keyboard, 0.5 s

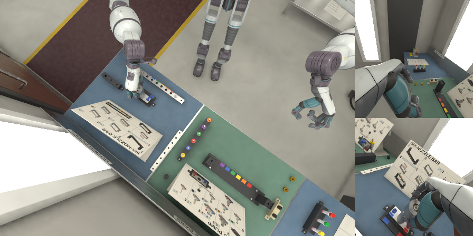R -231 1005 353, 1 100 0, -40 1 -92, 43, tips 21 25 153, 34 88 154, 8 89 154. L 529 798 129, -37 77 -53, -82 0 57, 25, tips 24 -27 133, 25 -89 136, 9 -55 93. Base. Camera 2014, -1 98 18, 100 1 0

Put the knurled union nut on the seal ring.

R> f5 x15 L> x1
